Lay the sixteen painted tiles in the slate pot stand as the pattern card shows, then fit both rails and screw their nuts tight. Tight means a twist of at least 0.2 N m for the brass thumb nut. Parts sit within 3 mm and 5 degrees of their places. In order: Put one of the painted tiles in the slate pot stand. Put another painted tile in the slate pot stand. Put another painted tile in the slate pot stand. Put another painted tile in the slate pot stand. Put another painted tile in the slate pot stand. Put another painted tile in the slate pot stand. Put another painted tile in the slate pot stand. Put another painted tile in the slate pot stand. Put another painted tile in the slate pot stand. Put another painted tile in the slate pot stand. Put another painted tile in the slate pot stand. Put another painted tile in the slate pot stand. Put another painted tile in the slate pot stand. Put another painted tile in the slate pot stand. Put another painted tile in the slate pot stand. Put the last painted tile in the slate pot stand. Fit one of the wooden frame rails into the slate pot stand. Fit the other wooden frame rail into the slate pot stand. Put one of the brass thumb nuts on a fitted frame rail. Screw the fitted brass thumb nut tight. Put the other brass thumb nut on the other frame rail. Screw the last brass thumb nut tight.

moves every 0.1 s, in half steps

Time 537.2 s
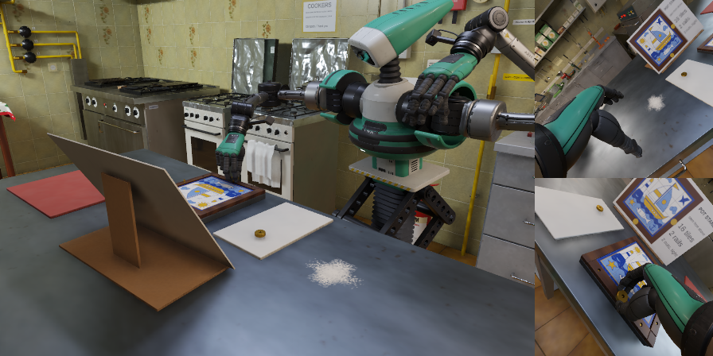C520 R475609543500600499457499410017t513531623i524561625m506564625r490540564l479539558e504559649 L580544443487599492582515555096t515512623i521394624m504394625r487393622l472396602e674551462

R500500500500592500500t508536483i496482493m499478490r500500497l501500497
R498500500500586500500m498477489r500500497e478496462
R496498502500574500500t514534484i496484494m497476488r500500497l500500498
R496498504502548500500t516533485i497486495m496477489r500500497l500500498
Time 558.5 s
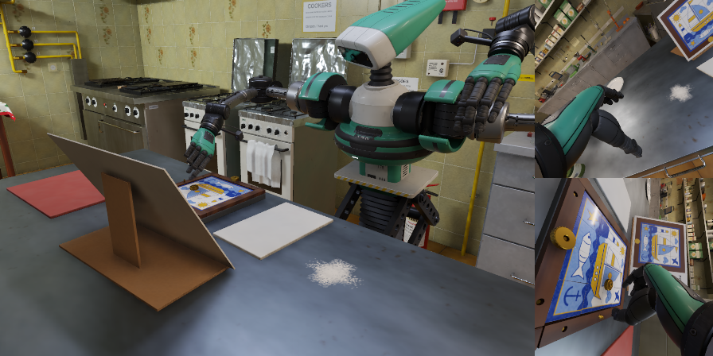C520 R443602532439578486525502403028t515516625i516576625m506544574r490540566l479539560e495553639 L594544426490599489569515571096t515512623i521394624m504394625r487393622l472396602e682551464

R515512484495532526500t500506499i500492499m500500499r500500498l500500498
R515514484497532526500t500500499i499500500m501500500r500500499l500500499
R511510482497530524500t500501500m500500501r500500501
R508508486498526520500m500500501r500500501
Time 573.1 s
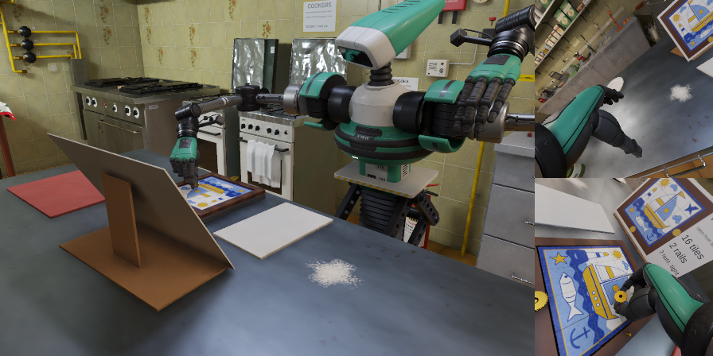C520 R445608528513599498495499400011t516527624i516562625m506545563r490542556l478541551e483559625 L594544426490599489569515571096t515512623i521394624m504394625r487393622l472396602e682551464

R490504499495500438500
R493510502497500445500
R494508500498500456500
R496506501497500468500
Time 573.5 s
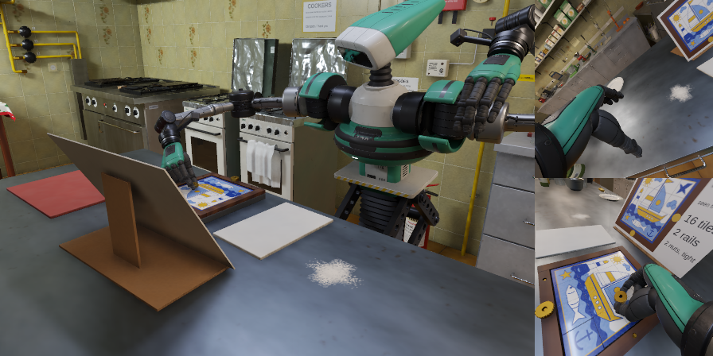C520 R445609528548588496495498400011t516527624i516562625m506545563r490542556l478541551e478562615 L594544426490599489569515571096t515512623i521394624m504394625r487393622l472396602e682551463

R498506501498502479500
R498504501499502487500
R500502500502500494500
hold
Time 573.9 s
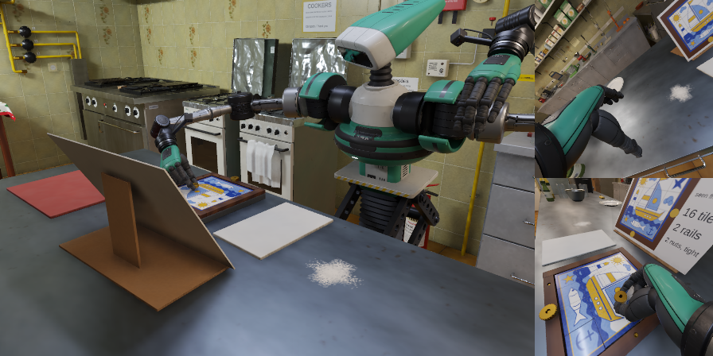C520 R445609528555583496495498400011t516528624i516562625m506545563r490542556l478541551e477564611 L594544426489599489569515571096t515512623i521394624m504394625r487393622l472396602e682551463

R500500500
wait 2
R500502500
R500504500
R500506500
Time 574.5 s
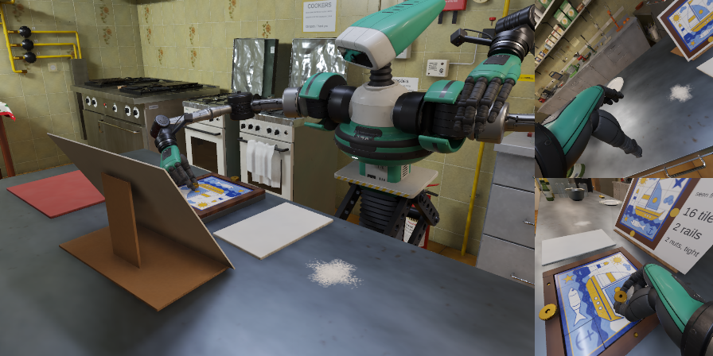C520 R445609528555583496494499400011t517528624i516562625m506545563r490542556l478541551e477564611 L594544426489599489569515571096t515512623i521394624m504394625r487393622l472396602e682551463

hold
hold
R502506501t499511497i501490497r500501500
Rt500504499i501496499r500501500
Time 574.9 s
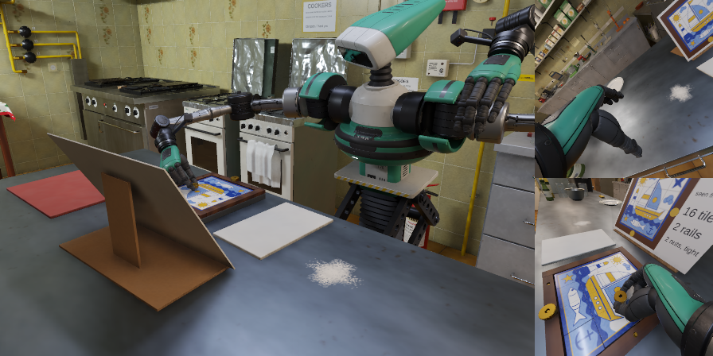C520 R444610528555583496494499400011t517528624i515562625m506545563r490542556l478541551e477564611 L594544426489599489569515571096t515512623i521394624m504394625r487393622l472396602e682551463

Rt500499500i500501500r500499500
Rt500498500i500501500r500499500
Rt500498500i500502500
Rt500497500i500503500
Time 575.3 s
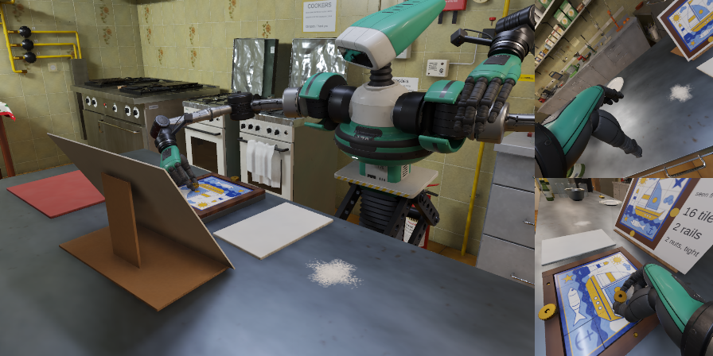C520 R445610528555583496494498400014t518526624i516564625m506545563r490542556l478541551e477564611 L594544426489599489569515571096t515512623i521394624m504394625r487393622l472396602e682551463

Rt499494500i500508500m500500502r500500501l500499501
Rt497487500i499515500m500501504r500498503l501498503
Rt496479500i499523500m500498507r500499506l501498505
Rt495473499i499527498m500498508
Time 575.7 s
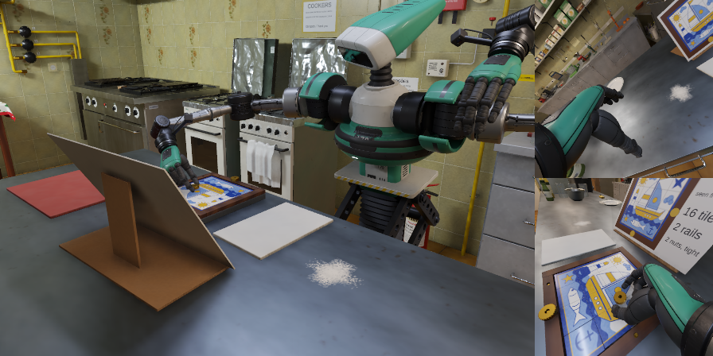C520 R445610528555583496494498400029t518517624i515578625m506545567r490540559l479539554e477564611 L595544426489599489569515571096t515512623i521394624m504394625r487393622l472396602e682551463

Rt495474498i500522498m500498506r500500503
Rt495479497i500505500m500500504r500500502l500501503
Ri500495501r500500502
Rt497495499r500500502
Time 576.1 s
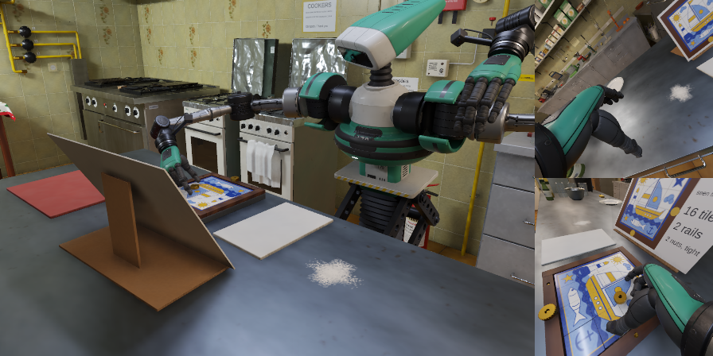C520 R445610528555583496494499400063t516491622i515593625m506544574r490541563l478540558e477564611 L594544426490599489569515571096t515512623i521394624m504394625r487393622l472396602e682551463

Rt498501501r500500502l500500501
Rt497505501i500497501r500500502
Rt496507501l500499501
R499500502502494501500t496509501
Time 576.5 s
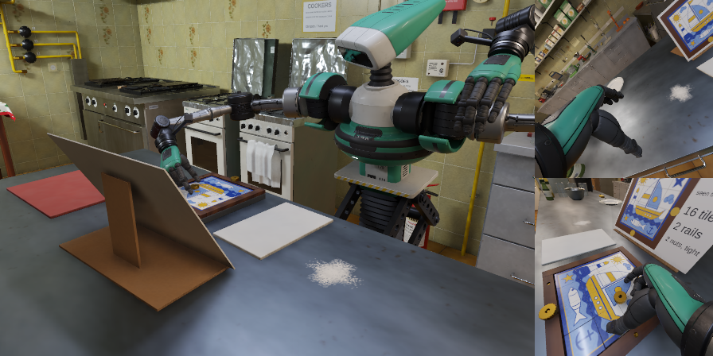C520 R445610528555583496494499400060t516492623i515590626m506544574r490540566l478540559e477564611 L594544426489599489569515571096t515512623i521394624m504394625r487393622l472396602e682551463

R498496501504490501500t496510501i500498500
R501488498504488509500t497509500i500499500
R502480499500488521500t498507500i500501500l501500500
R506474500499482533500t502504501
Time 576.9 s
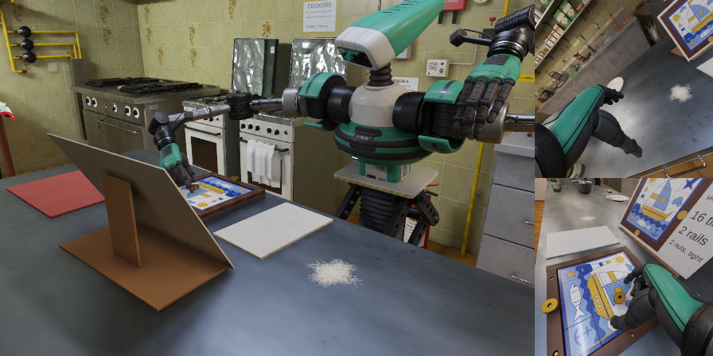C520 R444608528551586502501501400049t512502623i515588626m506544574r490540566l478539559e477563610 L594544426490599489569515571096t515512623i521394624m504394625r487393622l472396602e682551463

R508474500496476543500
R509478498493470548500t503500501
R509486498491466547500
R508490500490466541500
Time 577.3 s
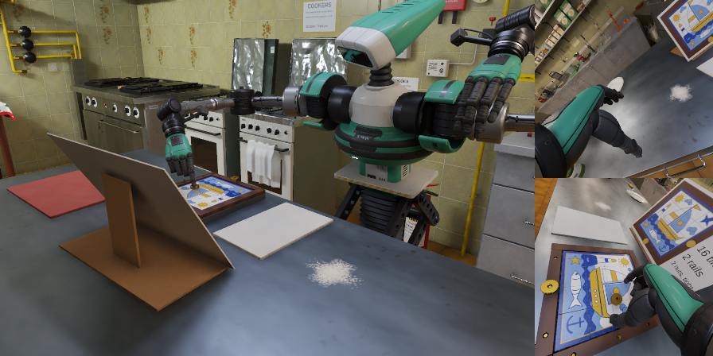C520 R445604528517599504524500403047t515504625i515589626m506544574r490540566l479539559e478560615 L594544426490599489569515571096t515512623i521394624m504394625r487393622l472396602e682551463

R508496502491472533500
R504498501495484519500
hold
hold
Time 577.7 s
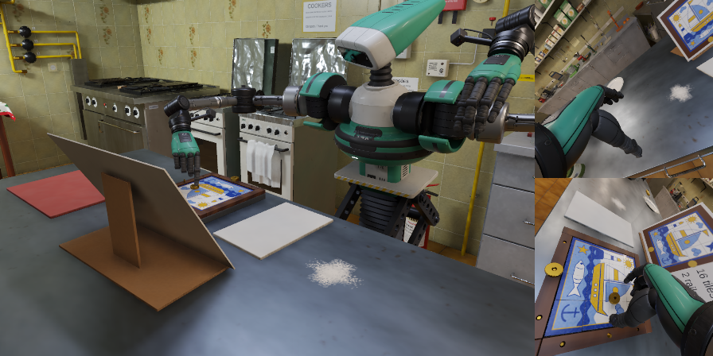C520 R445603528500600501537501407048t515504625i515589626m506544574r490540566l479539559e479560618 L594544426490599489569515571096t515512623i521394624m504394625r487393622l472396602e682551463

hold
Ri500501500m500500501
Rt500496500i502505500m499501512
Rt500490500i505511500m498514535
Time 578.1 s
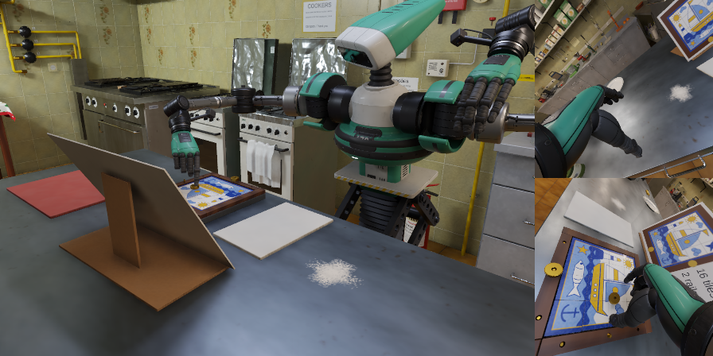C520 R445603528501600501537501407049t515503625i515591626m506543577r490540566l479539559e479560617 L594544426490599489569515571096t515512623i521394624m504394625r487393622l472396602e682551463

Rt500486499i506513499m499537547
Rt500488498i506510499m501557537
Ri504505498m502549516
Rm502528502
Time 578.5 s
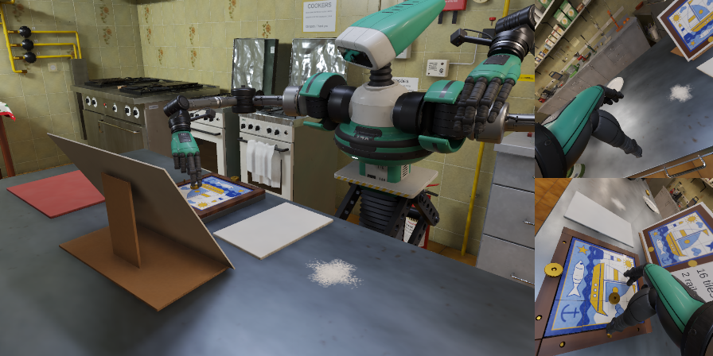C520 R445603528501600501536501407096t515489623i523604625m506596626r490540566l479539559e479560617 L594544426490599489569515571096t515512623i521394624m504394625r487393622l472396602e682551463

Rm500511499
Rm500504500
hold
hold
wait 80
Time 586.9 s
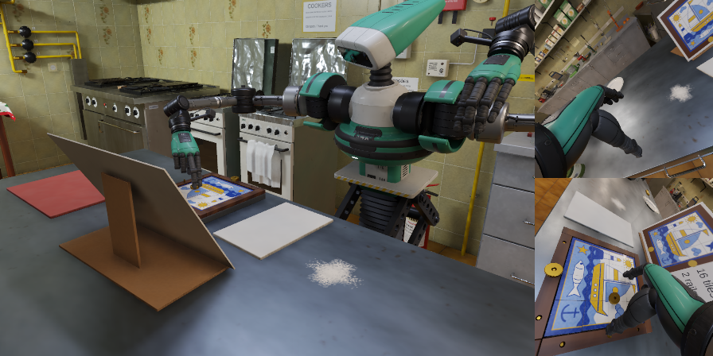C520 R445603528501600501536501407096t515488623i523603625m506607625r490540566l479539559e479560617 L594544426490599489569515571096t515512623i521394624m504394625r487393622l472396602e682551463

hold
R502500501500490500500t500510502i501497500m500495500
R501502502498478499500t500515502i501492500m500490500
R499504502498462499500t500516501i500491500m500488500
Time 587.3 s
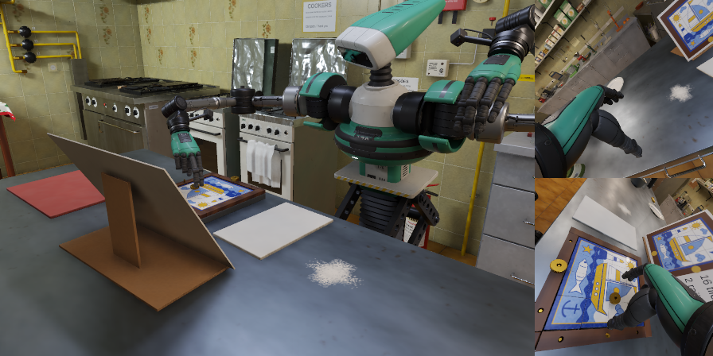C520 R445604528501600500547500412084t515499625i524596627m506600625r490540566l479539559e479560616 L594544426489599489569515571096t515512623i521394624m504394625r487393622l472396602e682551463

R500506500498450499500t500511500m500488500e483502458
R502506501499442498500t500510500i500493499m500488500
R502504501499444498500t500512500i500490500m500488500
R502504501501458498500t500506500i500490500m500488500
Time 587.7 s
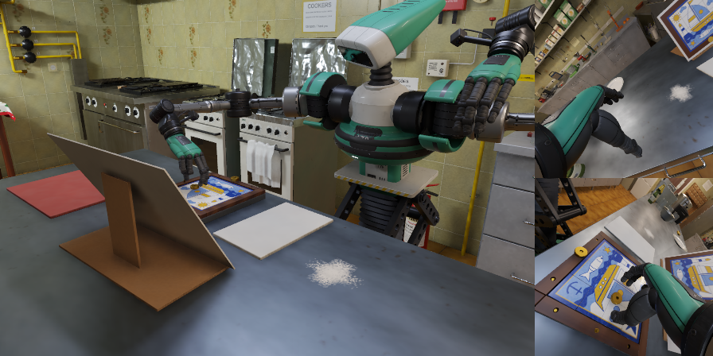C520 R446605528503600499578497437057t515513625i524585626m506584625r490540566l479539559e475561606 L594544426490599489569515571096t515512623i521394624m504394625r487393622l472396602e682551464

R500500500500474500500t500504500i500489500m500489500
R499498502500488500500t500502500i500496500m500495500
Ri500495500m500496500
Rt500503500i500497500
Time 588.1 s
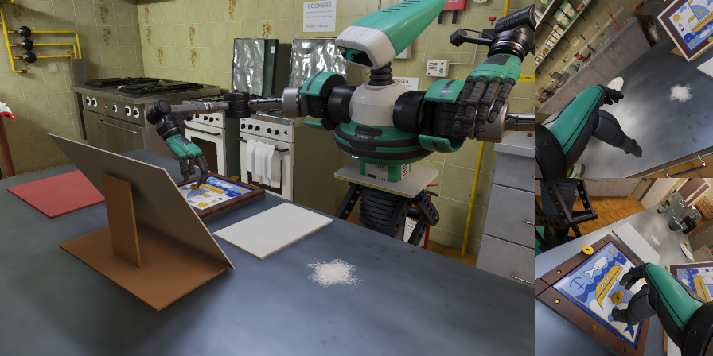C520 R446605528503600499583497444046t515515625i523578626m506576625r490540566l479539559e474562602 L594544426490599489569515571096t515512623i521394624m504394625r487393622l472396602e682551464

R500500500t500501500i500498500
Rt500506499i500496499m500497499r500500499l500500499
Rt500501500i500498500m500499500r500499500l500500501
Rt500501500i501500500m500501500
Ri500501500r500500501l500500501
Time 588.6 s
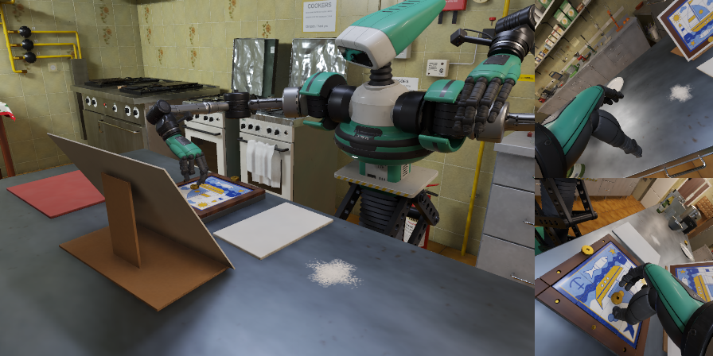C520 R445605528503600500583497444041t515518624i524574626m506574625r490540566l479539560e474562602 L594544426490599489569515571096t515512623i521394624m504394625r487393622l472396602e682551464

R500500500t500503500i500497500m500497500
R500508500t500505500i500495500m500495500
R501518498t500505500i500495500m500495500
R501522498t500505500i500495500m500495500
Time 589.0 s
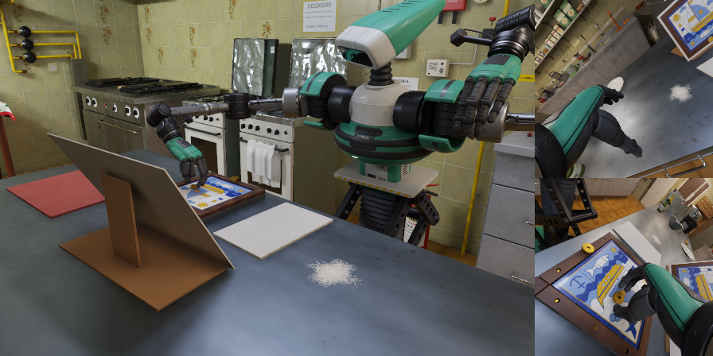C520 R446607528503600500583497444032t515523625i524570625m506570625r490540566l479539560e474562602 L594544426490599489569515571096t515512623i521394624m504394625r487393622l472396602e682551464

R500520500t500505500i500495500m500495500
R500512500t500504500i500495500m500495500
Rt500505500i500495500m500495500
Rt500505500i500495500m500495500
